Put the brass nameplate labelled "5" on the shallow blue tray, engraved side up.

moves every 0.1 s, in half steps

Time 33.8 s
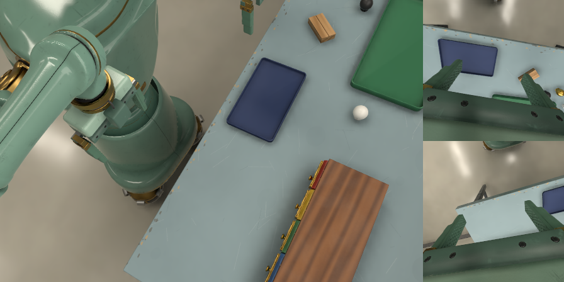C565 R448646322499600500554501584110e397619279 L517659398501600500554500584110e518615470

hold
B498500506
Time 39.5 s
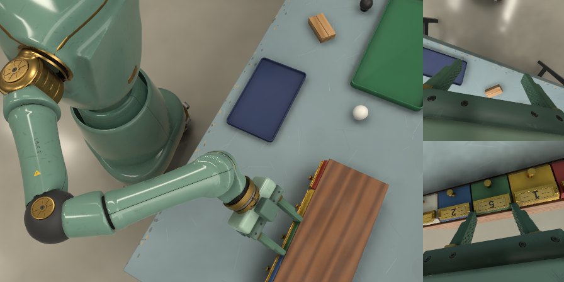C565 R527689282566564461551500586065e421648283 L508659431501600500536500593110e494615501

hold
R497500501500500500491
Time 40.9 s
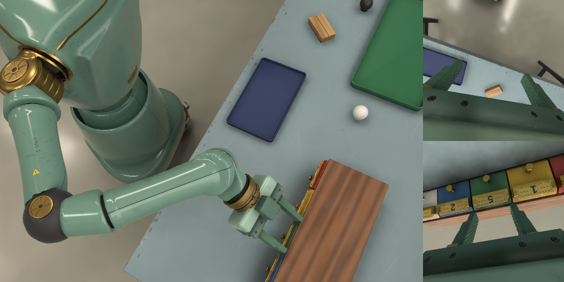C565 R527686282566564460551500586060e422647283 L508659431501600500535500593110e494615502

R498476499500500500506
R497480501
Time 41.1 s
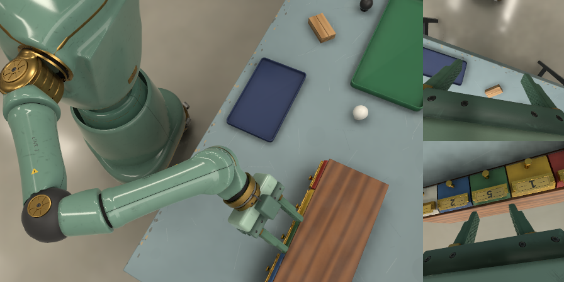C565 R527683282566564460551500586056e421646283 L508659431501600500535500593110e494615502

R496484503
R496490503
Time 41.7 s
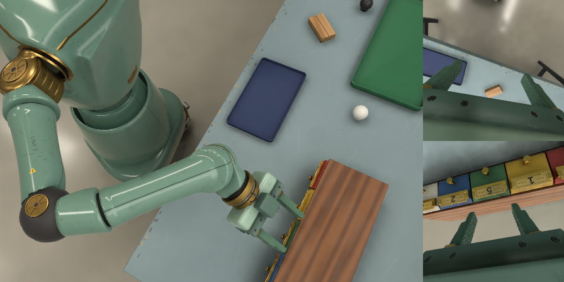C565 R527682283566564460551500586065e421645283 L508659431501600500536500593110e494615502

R495508502500498500500
R492512503501496498500
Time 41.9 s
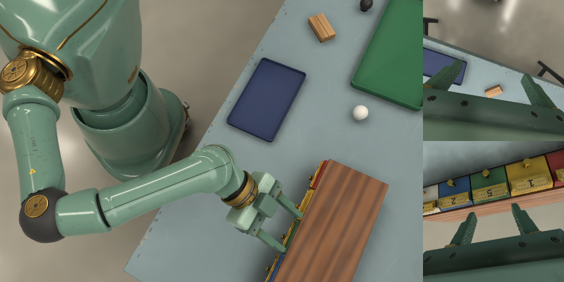C565 R526683283566564461551500586065e421646283 L508659431501600500536500593110e494615502

R489516504503494499500
R489516504503494499500
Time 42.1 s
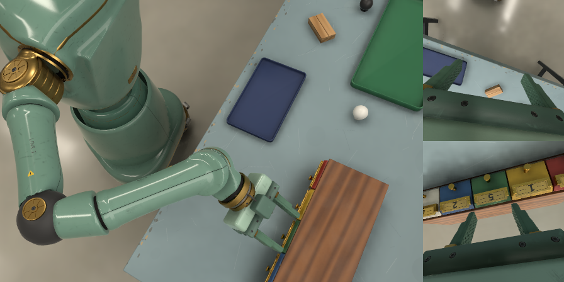C565 R525685283567564463549499587065e419647283 L508659431501600500536500593110e494615502

R494510504
R496504503
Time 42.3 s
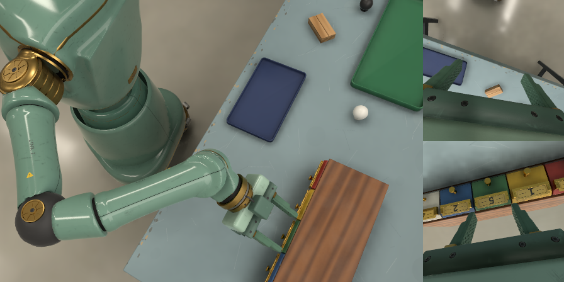C565 R525686284568564464548499588065e418648282 L508659431501600500536500593110e494615502

hold
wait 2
R504506495500498500500
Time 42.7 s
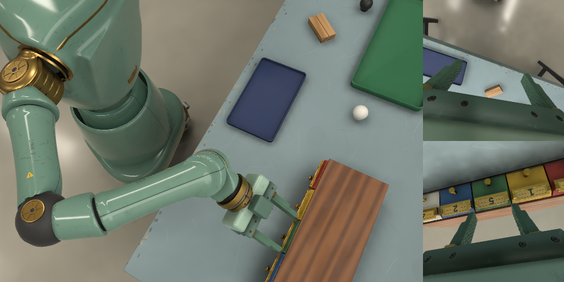C565 R525686284568564464548499588065e418648282 L508659431501600500535500593110e494615502

R511512492
R511514492
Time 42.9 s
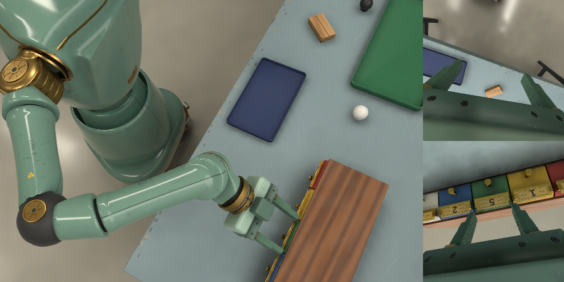C565 R526687283568564465547499588065e419649282 L508659431501600500536500593110e494615502

R508510497
hold
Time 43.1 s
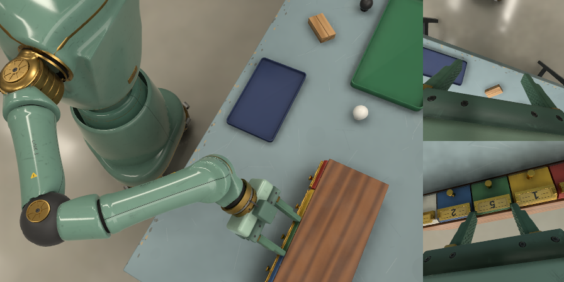C565 R527689282568564465547499588065e420649282 L508659431501600500536500593110e494615501

R502500501
R500498500
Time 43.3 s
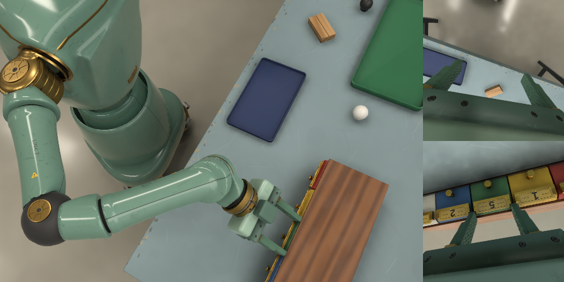C565 R527689282568564465547499588065e420649283 L508659431501600500536500593110e494615502

R498498499501500498491
hold
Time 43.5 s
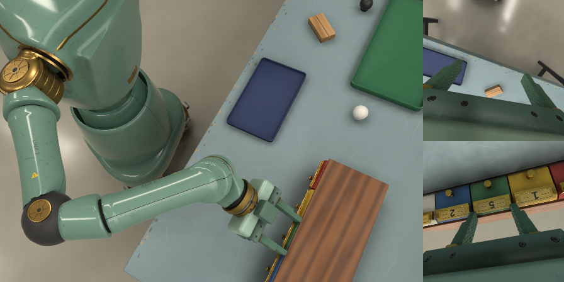C565 R527689282568564465547498588059e420649282 L508659431501600500536500593110e494615502

R498498499500500500500
hold
R500500500500500500495
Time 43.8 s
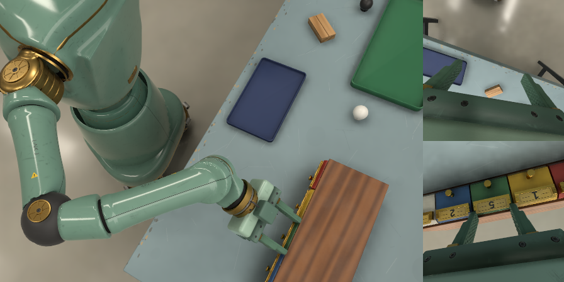C565 R527689282568564465547498588059e420649282 L508659431501600500535500593110e494615502

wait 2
R497498501
hold
R498496499
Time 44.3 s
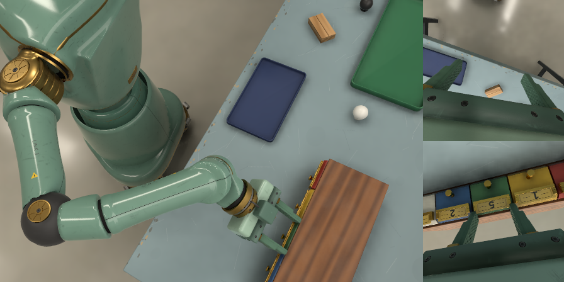C565 R527689282568564465547498588059e420649282 L508659431501600500536500593110e494615501

R500492500
R500486500
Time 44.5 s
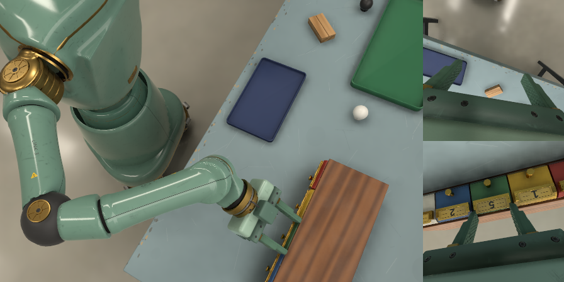C565 R527688282568564465547498588059e420649282 L508659431501600500536500593110e494615502

R497482501
R497480501
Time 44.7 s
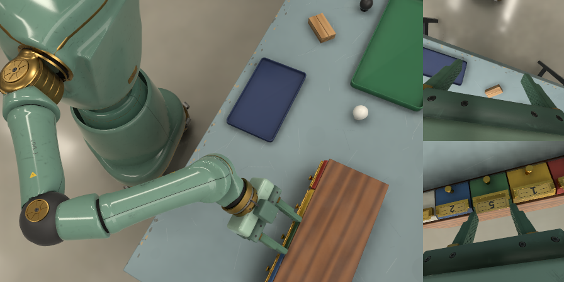C565 R527686282568564465547498588059e419649282 L508659431501600500536500593110e494615502

R500478500
R499476502
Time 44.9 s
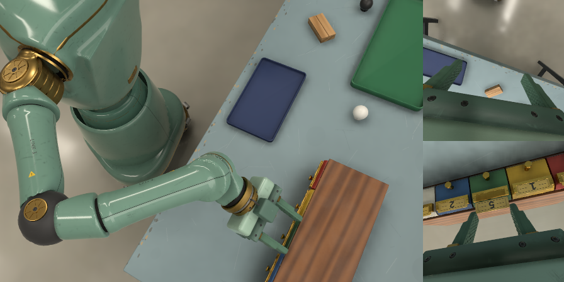C565 R527684282568564465547498588059e419648283 L508659431501600500536500593110e494615502

R496480503
R495486502
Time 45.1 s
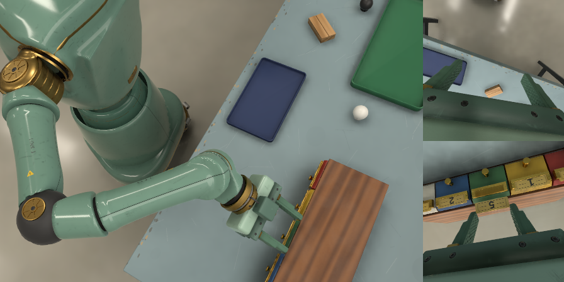C565 R527682282568564465547498588059e419647283 L508659431501600500536500593110e494615501

hold
hold
hold
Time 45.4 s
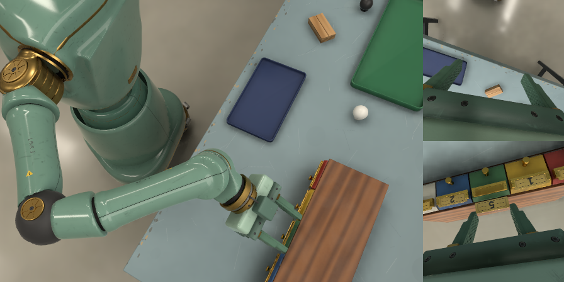C565 R527682282568564465547498588059e419646282 L508659431501600500536500593110e494615501

R500500518503500504500
R500502542505500509500
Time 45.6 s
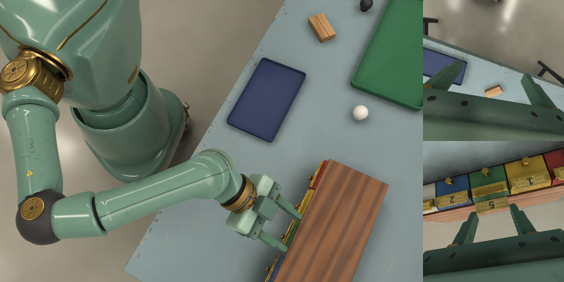C565 R527682282568564465547498588059e419646283 L508659431501600500536500593110e494615501

R500504573507500517500
R500504596512500521500
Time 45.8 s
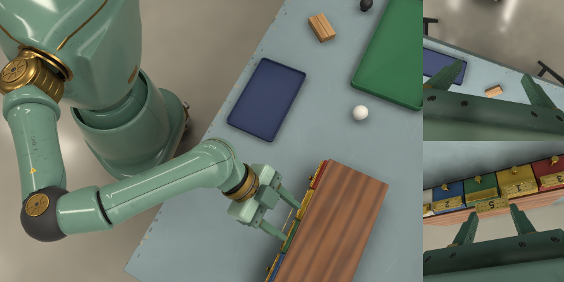C565 R527683288566568466547498588059e423645284 L508659431501600500536500593110e494615501

R501506609513500524500
R499506613514500527500
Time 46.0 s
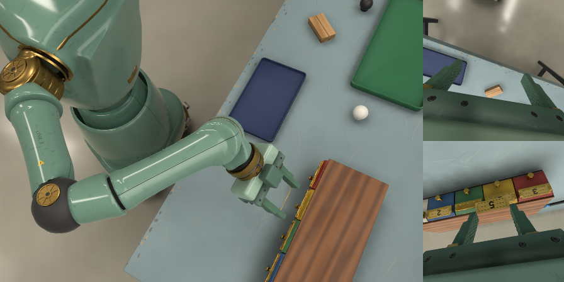C565 R527683301558576470547498588059e429642288 L508659431501600500535500593110e494615501

R498506615514500527500
R498506615515500525500
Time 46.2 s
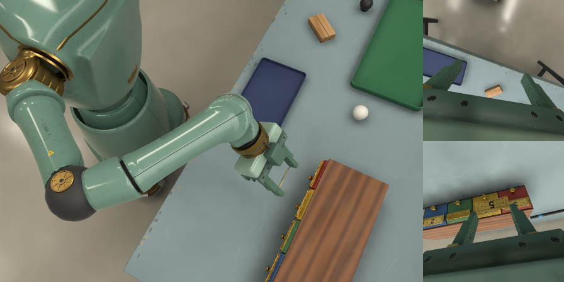C565 R527684310552581473547499588059e435639292 L508659431501600500536500593110e494615501

R498506615513500524500
R499506613514500527500
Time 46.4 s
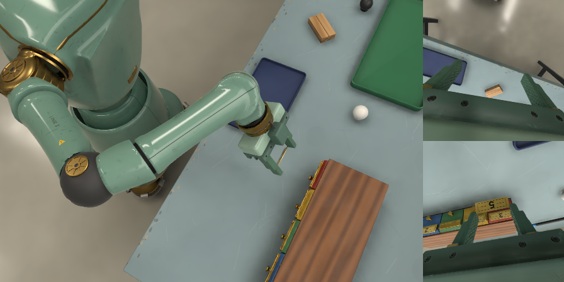C565 R527685325543588478548499588059e442637298 L508659431501600500535500593110e494615501

R498504615514500527500
R498506615515500525500
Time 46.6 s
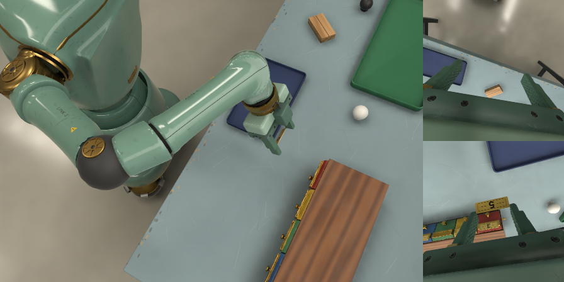C565 R527686337534592482548500588059e448635305 L508659431501600500536500593110e494615501

R496516609513500524500
R496528605513500524500
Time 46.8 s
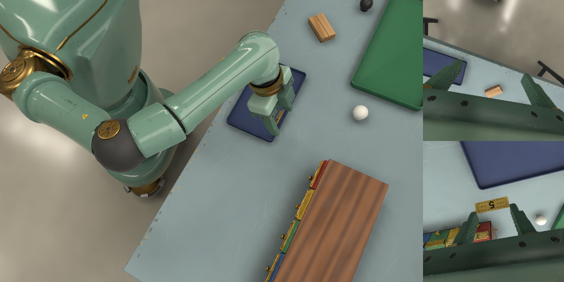C565 R526687348525596486548500588059e454635312 L508659431501600500535500593110e494615501

R497540598512500521500
R497552594513500520500
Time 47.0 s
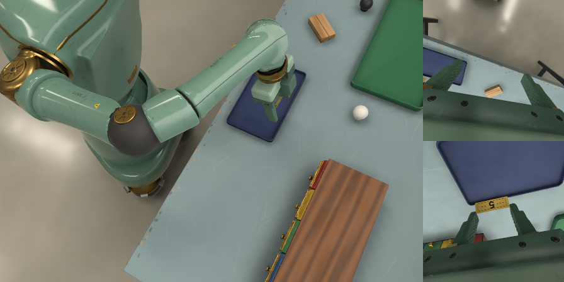C565 R526691359517598490548500588059e459637319 L508659431501600500536500593110e494615501

R496558573512500521500
R494556548512500521500
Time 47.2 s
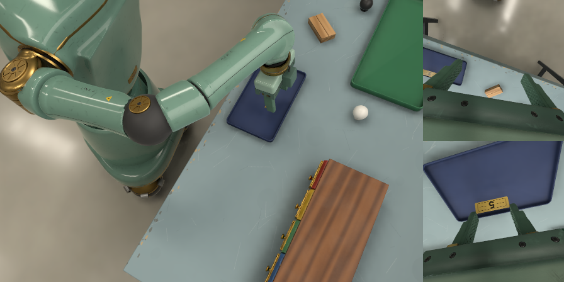C565 R526696366511599494548500588059e463641325 L508659431501600500535500593110e494615501

R495542524510500516500
R496530509508500511500
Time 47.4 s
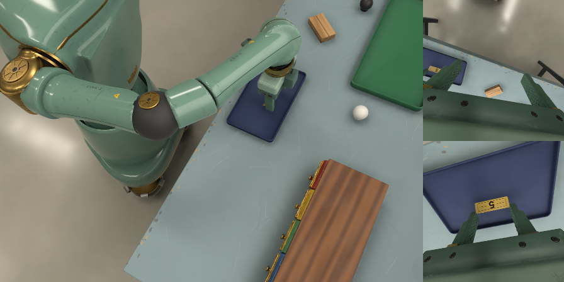C565 R525702370503600498548500588059e465644328 L508659431501600500536500593110e494615501

R500520500504500506500
R502514496
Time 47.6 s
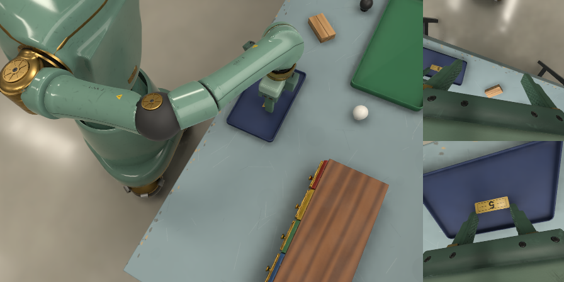C565 R525705370500600500548500588059e465646329 L508658431501600500536500593110e494615501

R502510496
R501508498
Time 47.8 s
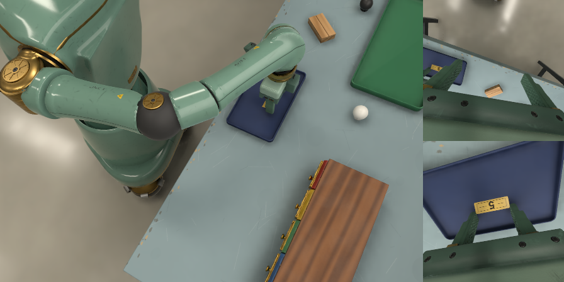C565 R526705370500600500548500588060e466646329 L508659431501600500536500593110e494615502

hold
hold
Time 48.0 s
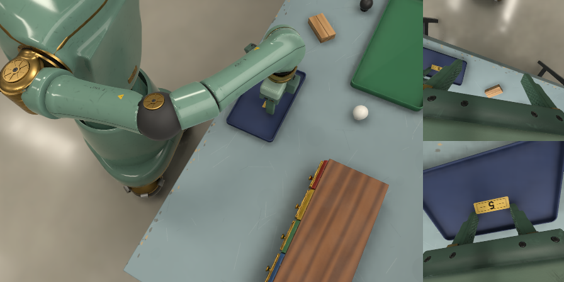C565 R526706370500600500548500588059e466647329 L508659431501600500536500593110e494615502

hold
R500500500500500500511
